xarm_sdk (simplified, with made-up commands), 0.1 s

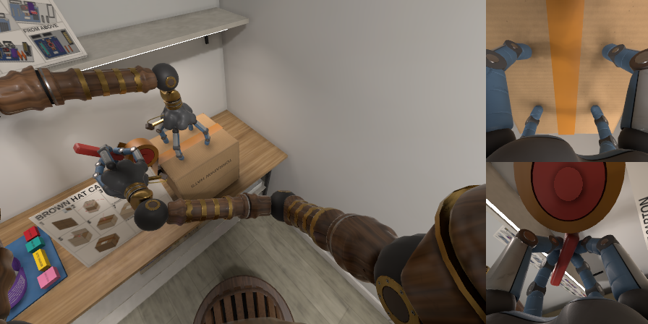R 586 340 435, 84 55 0, -54 82 -18, 21, tips 0 -20 175, 17 11 174, -1 21 176, -20 -9 175. L 724 123 326, 0 0 -100, 23 97 0, 156, tips 0 88 179, 88 0 179, 1 -88 178, -88 0 179. Base. Camera 112 -12 907, 61 -12 -78, -18 -98 0
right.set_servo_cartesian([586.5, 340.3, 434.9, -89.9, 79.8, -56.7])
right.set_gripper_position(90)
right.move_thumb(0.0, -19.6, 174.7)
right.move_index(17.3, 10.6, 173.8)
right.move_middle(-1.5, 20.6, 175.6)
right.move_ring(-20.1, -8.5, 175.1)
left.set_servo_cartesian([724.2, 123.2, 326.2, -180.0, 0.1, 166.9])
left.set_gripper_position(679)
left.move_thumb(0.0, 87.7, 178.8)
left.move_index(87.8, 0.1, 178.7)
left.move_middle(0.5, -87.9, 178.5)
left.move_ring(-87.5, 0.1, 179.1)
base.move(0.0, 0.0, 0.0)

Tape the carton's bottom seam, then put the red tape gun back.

right.set_servo_cartesian([591.9, 331.8, 435.8, -87.0, 81.3, -54.2])
right.set_gripper_position(25)
right.move_thumb(1.0, 1.8, 159.8)
right.move_index(-0.5, -17.6, 161.1)
right.move_middle(-11.9, -10.4, 153.6)
right.move_ring(7.0, 17.0, 156.3)
left.set_servo_cartesian([723.9, 123.6, 323.1, -179.9, 0.1, 166.8])
left.set_gripper_position(677)
left.move_thumb(0.0, 87.8, 178.7)
left.move_index(87.9, 0.3, 178.8)
left.move_middle(0.5, -88.0, 178.4)
left.move_ring(-88.7, -0.1, 179.3)
base.move(0.0, 0.1, 0.0)
